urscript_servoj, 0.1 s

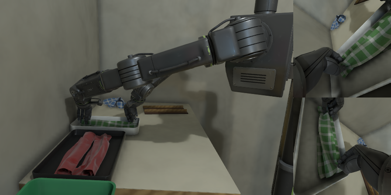R joints 80 -8 -113 68 51 -81 99, 538 71 33, -5 -19 -98, 97 -23 0, 0, tips 14 37 103, 17 48 106, 3 44 104, -11 41 103, -23 42 92. L joints 70 23 -86 34 113 -42 -61, 695 206 27, 11 6 -99, -60 80 -2, 0, tips 13 -40 102, 18 -50 106, 3 -50 104, -11 -44 102, -24 -46 92. Torso joints 784. Base. Camera -30 826 373, 53 -82 -24, -84 -55 2
servoj([1.3878, -0.1409, -1.9710, 1.1830, 0.8854, -1.4194, 1.7244]) # right
rq_move(255) # right
set_thumb([0.014, 0.037, 0.103]) # right
set_index([0.017, 0.048, 0.106]) # right
set_middle([0.003, 0.044, 0.104]) # right
set_ring([-0.011, 0.041, 0.103]) # right
set_little([-0.023, 0.042, 0.092]) # right
servoj([1.2236, 0.4032, -1.5093, 0.5891, 1.9766, -0.7394, -1.0684]) # left
rq_move(255) # left
set_thumb([0.013, -0.040, 0.102]) # left
set_index([0.018, -0.050, 0.106]) # left
set_middle([0.003, -0.050, 0.104]) # left
set_ring([-0.011, -0.044, 0.102]) # left
set_little([-0.024, -0.046, 0.092]) # left
set_torso([0.784])
set_base([0.000, 0.000, 0.0000])

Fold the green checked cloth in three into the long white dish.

servoj([1.4009, -0.1643, -1.9961, 1.1456, 0.9277, -1.4282, 1.7099]) # right
set_thumb([0.015, 0.052, 0.096]) # right
set_index([0.017, 0.035, 0.101]) # right
set_middle([0.003, 0.042, 0.103]) # right
set_little([-0.023, 0.043, 0.092]) # right
servoj([1.2232, 0.3393, -1.4883, 0.4758, 2.0018, -0.7832, -1.1199]) # left
set_thumb([0.015, -0.051, 0.096]) # left
set_index([0.017, -0.038, 0.101]) # left
set_middle([0.004, -0.047, 0.103]) # left
